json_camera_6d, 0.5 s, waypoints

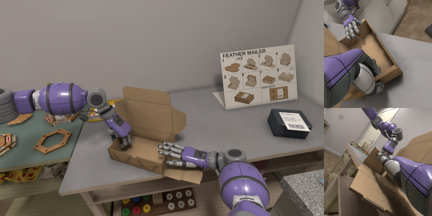R 61 232 669, -49 55 68, -79 -61 -8, 28, tips 56 104 74, 27 142 98, 4 153 102, -18 144 98. L -181 152 718, -16 75 64, -92 -35 18, 10, tips 15 -32 122, 22 -57 122, 6 -57 121, -10 -41 59. Base. Camera 558, -7 -82 -57
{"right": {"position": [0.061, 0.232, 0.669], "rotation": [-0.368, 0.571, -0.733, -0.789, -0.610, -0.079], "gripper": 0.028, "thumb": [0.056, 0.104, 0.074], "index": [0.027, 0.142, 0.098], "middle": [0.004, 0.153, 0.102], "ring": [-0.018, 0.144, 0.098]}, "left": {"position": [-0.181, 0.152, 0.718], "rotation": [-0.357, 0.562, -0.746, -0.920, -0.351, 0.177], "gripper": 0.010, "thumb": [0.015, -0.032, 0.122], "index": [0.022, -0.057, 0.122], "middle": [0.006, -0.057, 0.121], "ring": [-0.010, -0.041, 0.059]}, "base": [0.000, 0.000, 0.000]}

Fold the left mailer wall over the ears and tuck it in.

{"right": {"position": [0.063, 0.242, 0.674], "rotation": [-0.372, 0.555, -0.744, -0.800, -0.599, -0.046], "gripper": 0.026, "thumb": [0.056, 0.104, 0.074], "index": [0.031, 0.137, 0.104], "middle": [0.004, 0.154, 0.101], "ring": [-0.022, 0.138, 0.105]}, "left": {"position": [-0.175, 0.159, 0.722], "rotation": [-0.363, 0.557, -0.747, -0.916, -0.359, 0.177], "gripper": 0.021, "thumb": [0.015, -0.030, 0.123], "index": [0.023, -0.066, 0.125], "middle": [0.006, -0.066, 0.124], "ring": [-0.010, -0.042, 0.056]}, "base": [0.000, 0.000, -0.001]}
